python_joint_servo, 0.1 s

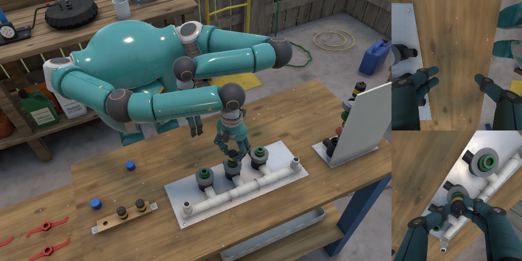R joints 121 1 -68 45 91 -96 29, 482 189 973, 0 0 -100, 77 64 0, 16, tips 0 -16 145, 12 18 146, -12 16 146. L joints 101 63 -60 139 -77 93 -82, 307 121 969, -1 -1 -100, -100 3 1, 67, tips 0 43 145, 12 -42 147, -12 -42 147. Torso joints 433. Base. Camera 1011 -71 1725, -65 19 -73, 37 93 -9
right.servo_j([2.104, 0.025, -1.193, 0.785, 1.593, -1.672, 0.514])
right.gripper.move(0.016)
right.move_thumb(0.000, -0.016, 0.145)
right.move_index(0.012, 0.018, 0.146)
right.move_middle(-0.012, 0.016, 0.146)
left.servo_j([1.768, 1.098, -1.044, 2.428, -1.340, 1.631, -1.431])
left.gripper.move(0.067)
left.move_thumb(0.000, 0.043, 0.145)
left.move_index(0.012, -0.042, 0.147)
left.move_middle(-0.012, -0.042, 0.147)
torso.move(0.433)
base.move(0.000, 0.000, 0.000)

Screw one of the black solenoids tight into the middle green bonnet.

right.servo_j([2.113, 0.021, -1.209, 0.779, 1.608, -1.661, 0.995])
right.gripper.move(0.001)
right.move_thumb(0.000, 0.015, 0.127)
right.move_index(0.012, -0.006, 0.135)
right.move_middle(-0.012, -0.006, 0.136)
left.servo_j([1.765, 1.098, -1.045, 2.428, -1.342, 1.630, -1.432])
